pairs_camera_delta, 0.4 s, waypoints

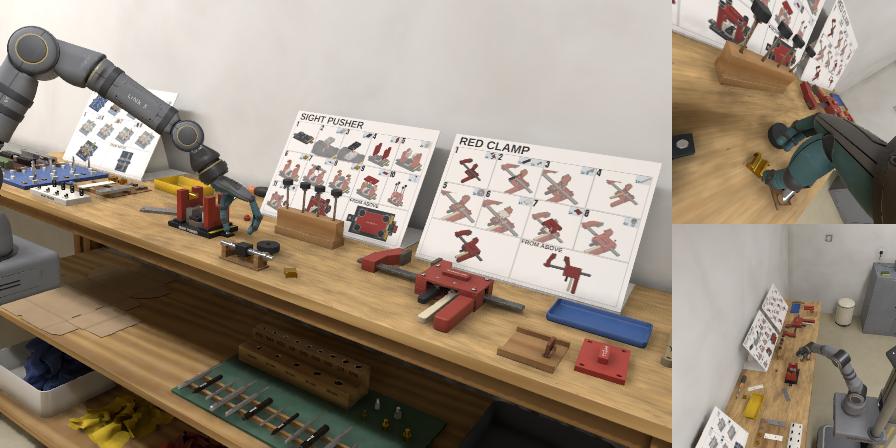R -207 7 1228, -7 96 28, 100 8 -3, 37, tips 13 14 104, 20 64 105, 5 65 105. Base. Camera 422, 7 -96 -28

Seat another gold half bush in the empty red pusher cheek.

position x=-4 y=+17 z=+6 rotation rx=+0.5 ry=-0.5 rz=+0.0 grip=-1 thumb thumb_x=+0 thumb_y=+0 thumb_z=+0 index index_x=+0 index_y=+0 index_z=+0 middle middle_x=+0 middle_y=-1 middle_z=+0 | base forward=+0 left=+0 turn_left=+0.0
